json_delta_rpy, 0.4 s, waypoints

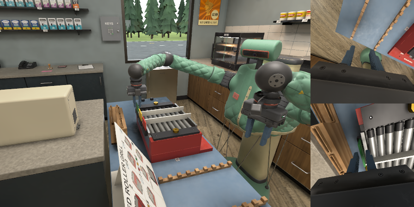R 879 -47 191, 0 0 -100, -100 1 0, 20. L 582 535 282, 0 0 -100, 24 -97 0, 42. Base. Camera 1038 898 613, -26 -88 -40, -96 28 0

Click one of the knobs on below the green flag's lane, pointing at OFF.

{"right": {"position": {"x": 0.1, "y": 0.5, "z": 5.6}, "rotation": {"roll": -0.2, "pitch": 0.2, "yaw": 0.6}}, "left": {"position": {"x": 0.1, "y": 0.2, "z": -0.5}}, "base": {"forward": 0.0, "left": 0.1, "turn_left": 0.0}}
